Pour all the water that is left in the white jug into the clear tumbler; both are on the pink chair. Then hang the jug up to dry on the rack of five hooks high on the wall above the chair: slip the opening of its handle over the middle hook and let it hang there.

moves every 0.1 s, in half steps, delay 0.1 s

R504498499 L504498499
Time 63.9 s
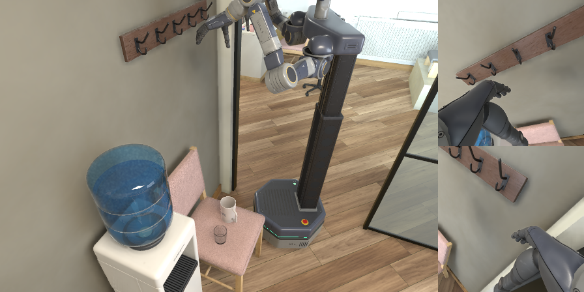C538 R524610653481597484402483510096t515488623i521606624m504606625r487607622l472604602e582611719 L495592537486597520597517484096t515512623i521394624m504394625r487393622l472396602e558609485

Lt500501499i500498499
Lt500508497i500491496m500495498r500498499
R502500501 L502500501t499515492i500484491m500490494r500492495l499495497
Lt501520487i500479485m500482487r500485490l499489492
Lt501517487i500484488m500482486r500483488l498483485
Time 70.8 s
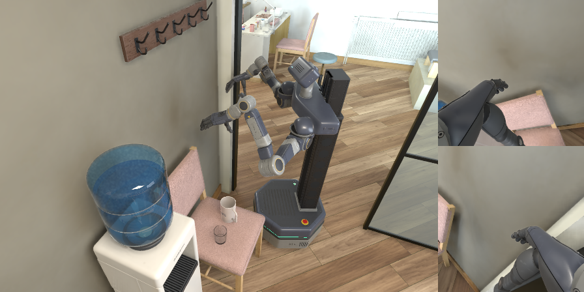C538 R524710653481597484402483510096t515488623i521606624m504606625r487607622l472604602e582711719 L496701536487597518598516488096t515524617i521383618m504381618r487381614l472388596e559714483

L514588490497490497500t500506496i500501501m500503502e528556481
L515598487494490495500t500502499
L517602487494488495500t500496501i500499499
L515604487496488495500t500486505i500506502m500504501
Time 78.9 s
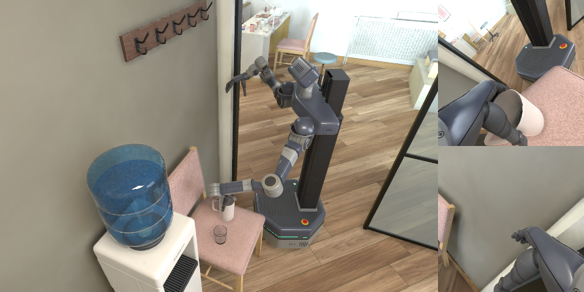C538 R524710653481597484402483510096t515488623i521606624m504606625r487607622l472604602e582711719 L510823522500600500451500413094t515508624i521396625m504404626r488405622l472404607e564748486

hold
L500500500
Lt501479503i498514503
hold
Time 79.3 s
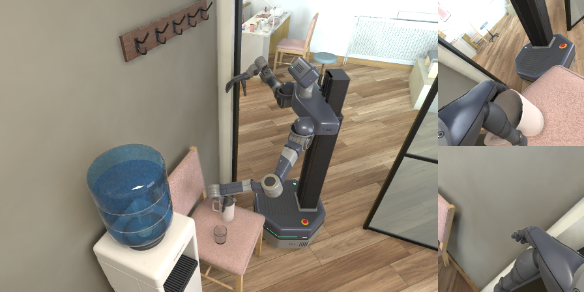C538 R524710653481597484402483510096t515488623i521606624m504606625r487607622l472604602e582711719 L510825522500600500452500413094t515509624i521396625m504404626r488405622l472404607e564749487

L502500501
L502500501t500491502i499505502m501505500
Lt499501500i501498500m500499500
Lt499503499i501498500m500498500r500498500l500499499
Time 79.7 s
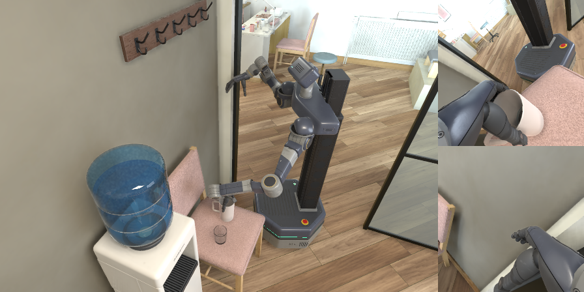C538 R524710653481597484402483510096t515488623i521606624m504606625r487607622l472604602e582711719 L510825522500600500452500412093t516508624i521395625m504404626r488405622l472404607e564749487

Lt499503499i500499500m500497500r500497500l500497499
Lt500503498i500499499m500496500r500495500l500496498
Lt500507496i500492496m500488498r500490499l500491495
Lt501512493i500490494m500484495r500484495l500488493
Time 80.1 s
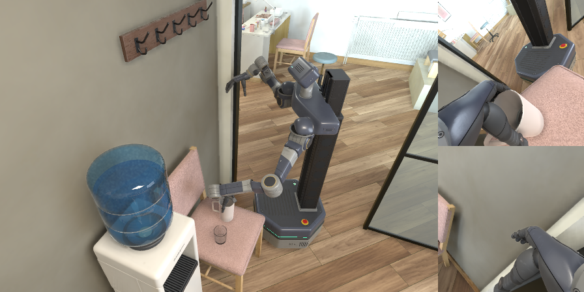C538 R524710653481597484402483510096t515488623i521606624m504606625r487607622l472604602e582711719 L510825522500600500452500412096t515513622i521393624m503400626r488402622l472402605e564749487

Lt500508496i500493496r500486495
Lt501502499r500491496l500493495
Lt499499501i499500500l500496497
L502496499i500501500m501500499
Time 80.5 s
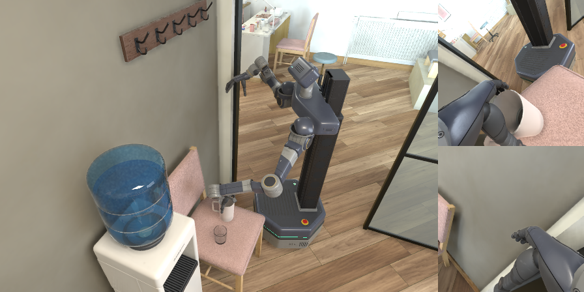C538 R524710653481597484402483510096t515488623i521606624m504606625r487607622l472604602e582711719 L510825522500600500452500413096t516522618i521384619m503385621r487385617l472389597e564749487

L502490499t500500499
L502478499t500500499e498482492
L500464500e499478490
L503452497t501501500e504478486
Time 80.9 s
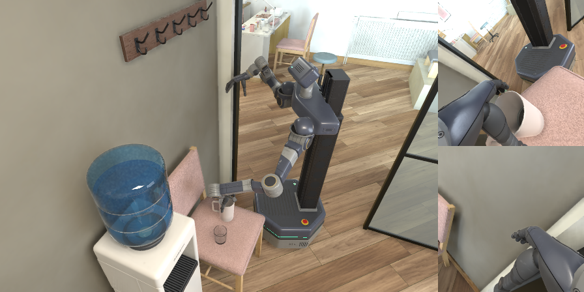C538 R524710653481597484402483510096t515488623i521606624m504606625r487607622l472604602e582711719 L510823522500600500452500413096t515521618i521386619m504385620r487384616l472387596e564747486

L508442493e510476483
L515440487t500501500e517472478
L523444479t499500500
L527452471
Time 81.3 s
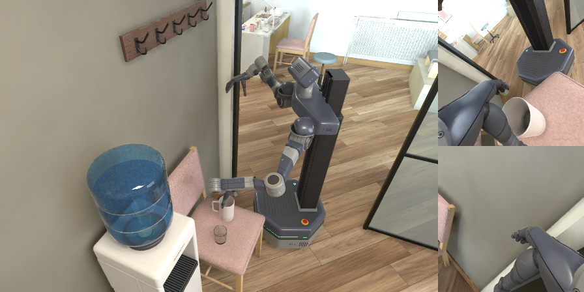C538 R524710653481597484402483510096t515488623i521606624m504606625r487607622l472604602e582711719 L512809520500600500452500413096t516522618i521385619m504385620r487384616l472387596e568741480

L528460469
L526472474
L520482482
L512492490
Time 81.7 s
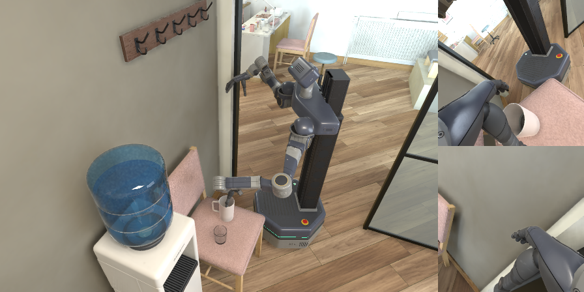C538 R524710653481597484402483510096t515488623i521606624m504606625r487607622l472604602e582711719 L517802514500600500452500412096t515522618i521385619m504385620r487384616l472387596e574738477

L505496496
hold
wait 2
L501500502
L500500506500498500500
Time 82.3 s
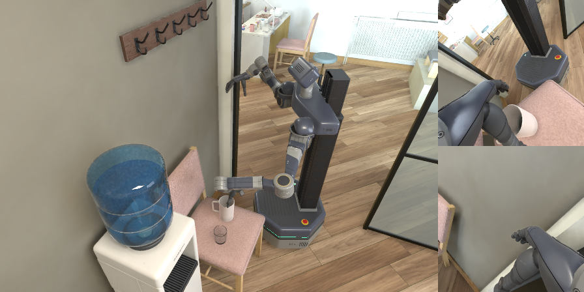C538 R524710653481597484402483510096t515488623i521606624m504606625r487607622l472604602e582711719 L519801513500600500452500413096t515522618i521385619m504385620r487384616l472387596e575738476

L498500515504494501500
L495498524507488502500e506524505
L491496532509482502500e509538508
L486492537513478500500e510548514
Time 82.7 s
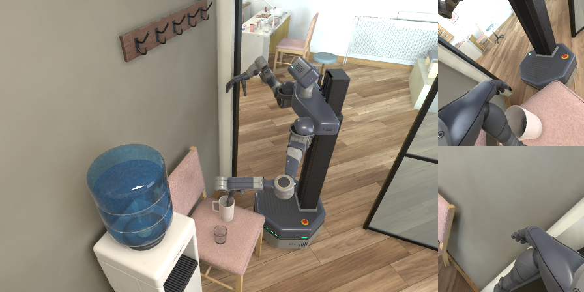C538 R524710653481597484402483510096t515488623i521606624m504606625r487607622l472604602e582711719 L517801517499600503458503410096t515522618i521385619m504385620r487384616l472387596e576740476

L485488542515472500500e513556517
L484484544518466499500e519564522
L479478544523462500500e523572529
L478472538526456497500e525576536
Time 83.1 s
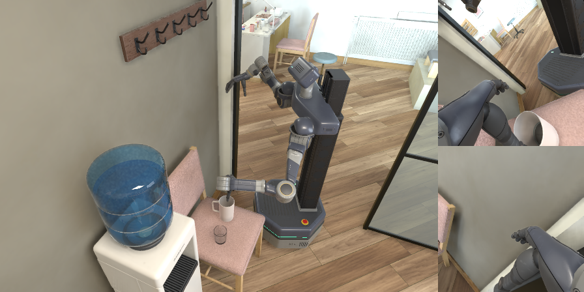C538 R524710653481597484402483510096t515488623i521606624m504606625r487607622l472604602e582711719 L513798527498599516479515403096t515522618i521385619m504385620r487384616l472387596e579752480

L477470530529450493500e527578544
L478466517533444490500e532578553
L480466504535440485500e534576561
L485468490539438482500e535572569
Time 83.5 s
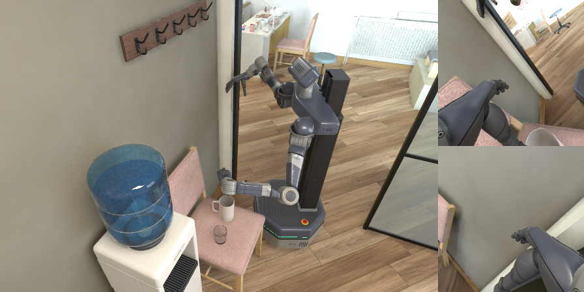C538 R524710653481597484402483510096t515488623i521606624m504606625r487607622l472604602e582711719 L507790533493591540525540412096t515522618i521385619m504385620r487384616l472387596e587773493

L490472474542436479500e535568575
L496478459545434476500e534560582
L506486448548434473500e534554586
L516498439552434472500e534546588
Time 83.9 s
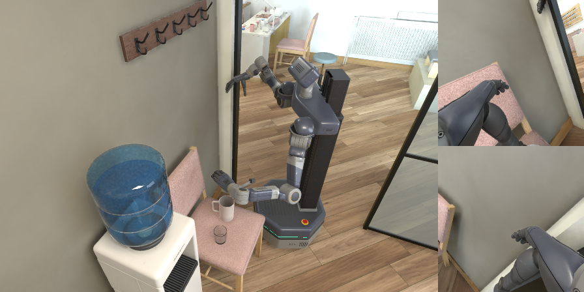C538 R524710653481597484402483510096t515488623i521606624m504606625r487607622l472604602e582711719 L506785527484578560565554447096t515522618i521385619m504385620r487384616l472387596e594784506

L526510432552436472500e532536587
L536520431552440470500e527528586
L545528435552442470500e524520583
L553536439550446473500e523514579
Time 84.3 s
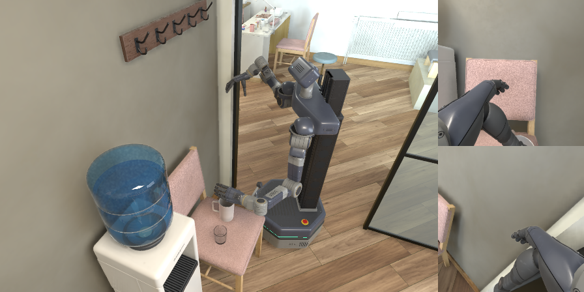C538 R524710653481597484402483510096t515488623i521606624m504606625r487607622l472604602e582711719 L512788511463553576589543514096t515522618i521385619m504385620r487384616l472387596e602794530

L557540446545450476500e519508572
L557540454541456477500
L556538463537462479500
L552534470530468483500
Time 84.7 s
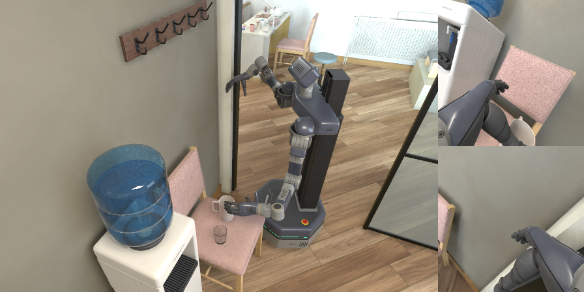C538 R524710653481597484402483510096t515488623i521606624m504606625r487607622l472604602e582711719 L523795502446538575584519551096t515522618i521385619m504385620r487384616l472387596e606795542

L544530479523474487500
L533522486518482491500
L522514491511490495500
L511506495506496498500
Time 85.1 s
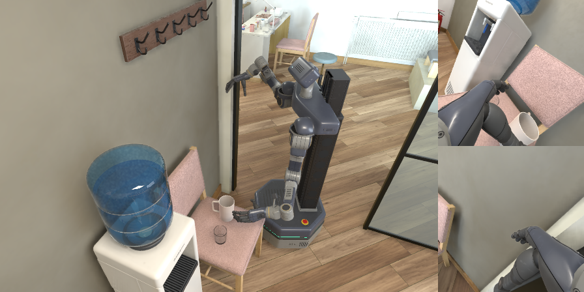C538 R524710653481597484402483510096t515488623i521606624m504606625r487607622l472604602e582711719 L531801497435530570574501568096t515522618i521385619m504385620r487384616l472387596e607794551

L504500499502498499500
L500498500
hold
hold
L499506502
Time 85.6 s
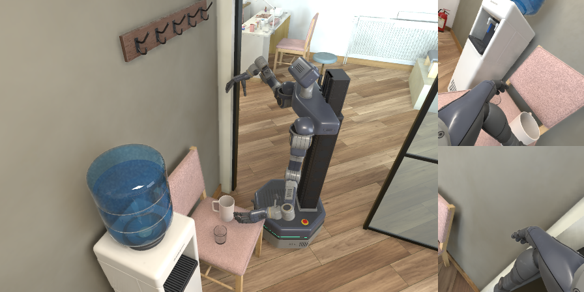C538 R524710653481597484402483510096t515488623i521606624m504606625r487607622l472604602e582711719 L531801497435530570573500568096t515522618i521385619m504385620r487384616l472387596e607794551

L495514506
L489528514
L483544520
L476558526
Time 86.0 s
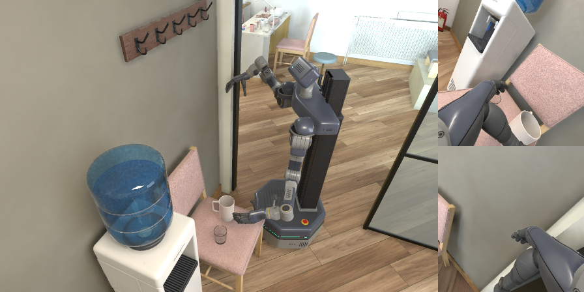C538 R524710653481597484402483510096t515488623i521606624m504606625r487607622l472604602e582711719 L530805498435530570573500568096t515522618i521385619m504385620r487384616l472387596e608794552

L472568531
L467570537498500499500
L464566540
L464556540
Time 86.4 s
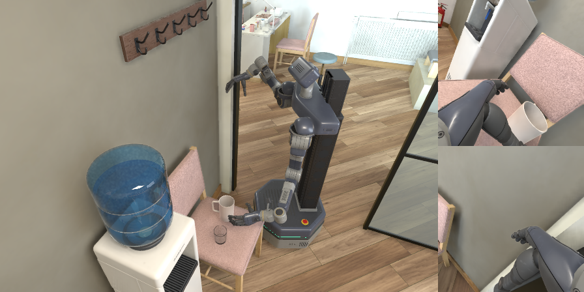C538 R524710653481597484402483510096t515488623i521606624m504606625r487607622l472604602e582711719 L523821506435531570573500568096t515522618i521385619m504385620r487384616l472387596e610794555

L464544542500500500500
L466534539
L467528537
L468522534
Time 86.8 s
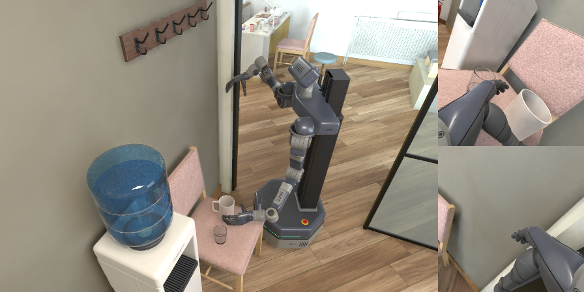C538 R524710653481597484402483510096t515488623i521606624m504606625r487607622l472604602e582711719 L514830515436531570574500568096t515522618i521385619m504385620r487384616l472387596e611794555

L470516532
L475512528
L480510523
L484506517
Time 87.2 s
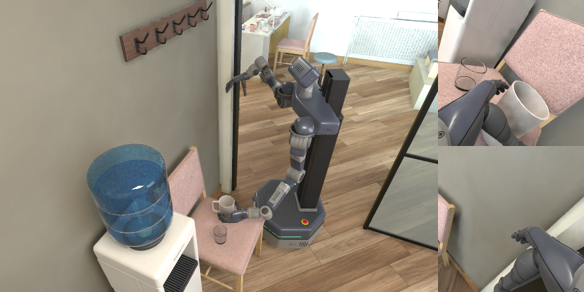C538 R524710653481597484402483510096t515488623i521606624m504606625r487607622l472604602e582711719 L509834522436531570574500568096t515522618i521385619m504385620r487384616l472387596e612794554

L491502511
L495502506
hold
hold
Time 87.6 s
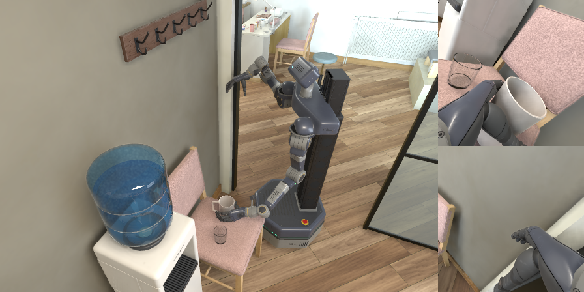C538 R524710653481597484402483510096t515488623i521606624m504606625r487607622l472604602e582711719 L506835524436531570574500568096t515522618i521385619m504385620r487384616l472387596e612794554

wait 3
L503498497
hold
L502498499
hold
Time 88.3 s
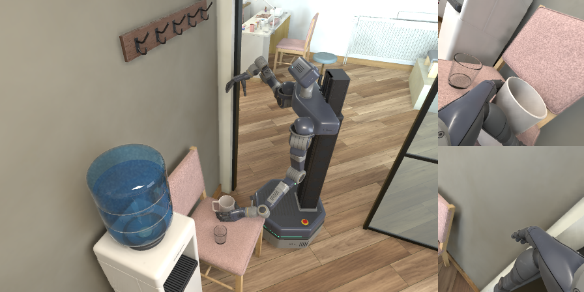C538 R524710653481597484402483510096t515488623i521606624m504606625r487607622l472604602e582711719 L506835524435531570573500568096t515522618i521385619m504385620r487384616l472387596e612794554

hold
Lt500495503i500504503m500504503r500505503l500505503
hold
Li500505503m500505503r500505503l500504503
Lt500495503i500506504m500505503r500504503l500505504
Lt500498501i500506503m500505502r500504502
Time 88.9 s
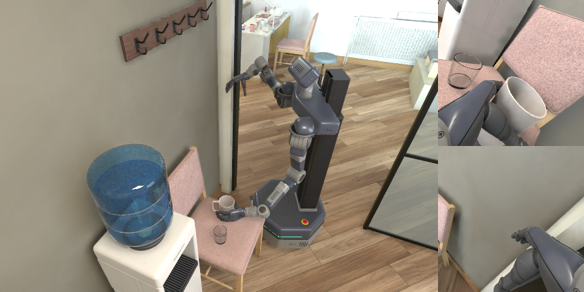C538 R524710653481597484402483510096t515488623i521606624m504606625r487607622l472604602e582711719 L506835524436531570574500568096t515517620i521389622m504389623r488389619l472392599e612794554

Lt500501499i500506502m500505501r500505502l500505503
Li500501500m500505500r500506501l500503502
Lm500505501
Lm500506500r500505500
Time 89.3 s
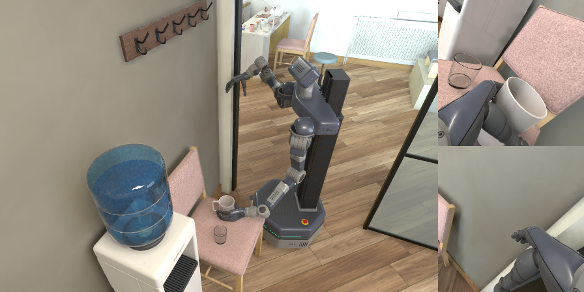C538 R524710653481597484402483510096t515488623i521606624m504606625r487607622l472604602e582711719 L506835524435531570573500568096t515517620i521395624m504396625r488396622l472398603e612794554

Li500498499m500506500r500504500l500503502
Lm500505500r500504500
Lm500505500r500504500l500503502
Li500499500m500505500r500504500
